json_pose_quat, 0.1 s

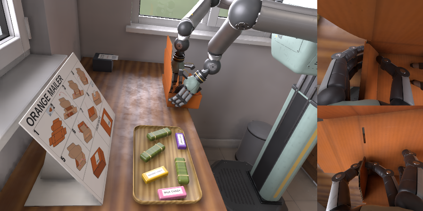R 542 -202 823, 2 -10 -99, -6 99 -10, 0, tips 0 -21 143, 23 81 144, 0 -7 140, -23 80 144. L 557 6 837, 63 7 -78, 8 -100 -3, 25, tips 0 24 143, 23 -19 146, 0 -19 146, -23 -19 146. Base. Camera 701 893 1336, -7 -85 -52, -99 1 12
{"right": {"position": [0.542, -0.202, 0.823], "rotation": [0.007, -0.030, 0.998, -0.052], "gripper": 0.000, "thumb": [0.000, -0.021, 0.143], "index": [0.023, 0.081, 0.144], "middle": [0.000, -0.007, 0.140], "ring": [-0.023, 0.080, 0.144]}, "left": {"position": [0.557, 0.006, 0.837], "rotation": [0.027, -0.942, -0.032, -0.334], "gripper": 0.025, "thumb": [0.000, 0.024, 0.143], "index": [0.023, -0.019, 0.146], "middle": [0.000, -0.019, 0.146], "ring": [-0.023, -0.019, 0.146]}, "base": [0.000, 0.000, 0.000]}

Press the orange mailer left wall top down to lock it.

{"right": {"position": [0.540, -0.204, 0.815], "rotation": [0.003, -0.036, 0.997, -0.064], "thumb": [0.000, 0.000, 0.134], "index": [0.023, 0.078, 0.145], "middle": [0.000, -0.031, 0.122], "ring": [-0.023, 0.078, 0.145]}, "left": {"position": [0.559, 0.004, 0.835], "rotation": [0.028, -0.939, -0.036, -0.340], "gripper": 0.007, "thumb": [0.000, 0.017, 0.142], "index": [0.023, -0.013, 0.145], "middle": [0.000, -0.013, 0.145], "ring": [-0.023, -0.012, 0.145]}}
